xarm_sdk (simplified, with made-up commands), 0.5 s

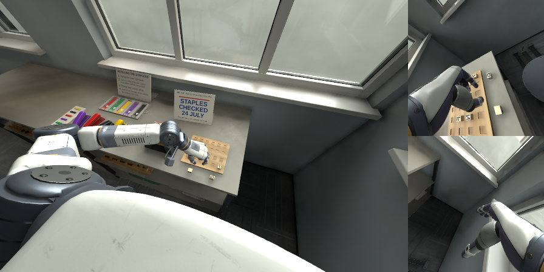R 346 -471 304, 0 0 -100, 100 0 0, 96, tips 15 -12 123, 21 106 124, 4 106 125, -13 107 122, -28 104 102. L 372 156 90, 0 0 -100, -29 96 0, 14, tips 15 -27 124, 15 -68 126, 6 -44 74, -10 -41 66, -22 -39 59. Base. Head 22 53. Camera 119 28 675, 56 23 -80, 38 -93 0
right.set_servo_cartesian([346.3, -471.1, 304.5, -179.9, 0.1, 90.0])
right.set_gripper_position(850)
right.move_thumb(14.9, -12.0, 123.1)
right.move_index(21.1, 105.6, 124.2)
right.move_middle(3.9, 106.3, 125.3)
right.move_ring(-12.6, 106.7, 121.6)
right.move_little(-28.1, 104.4, 102.2)
left.set_servo_cartesian([371.9, 156.0, 89.7, 179.8, 0.2, -163.2])
left.set_gripper_position(125)
left.move_thumb(14.9, -26.6, 124.2)
left.move_index(14.9, -67.6, 125.6)
left.move_middle(6.4, -43.7, 74.2)
left.move_ring(-10.1, -40.6, 65.6)
left.move_little(-21.7, -39.4, 59.1)
base.move(0.0, 0.0, 0.0)
head.move(22.1, 53.1)

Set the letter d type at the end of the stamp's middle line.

right.set_servo_cartesian([346.3, -471.3, 304.4, -180.0, 0.0, 90.0])
left.set_servo_cartesian([357.7, 82.5, 55.6, 179.8, 0.1, -181.7])
left.set_gripper_position(120)
left.move_thumb(15.0, -27.1, 124.1)
left.move_index(14.6, -67.9, 125.6)
left.move_middle(6.3, -43.9, 74.4)
left.move_ring(-10.2, -40.9, 65.0)
left.move_little(-21.4, -39.5, 59.1)
base.move(0.0, -0.1, 0.0)
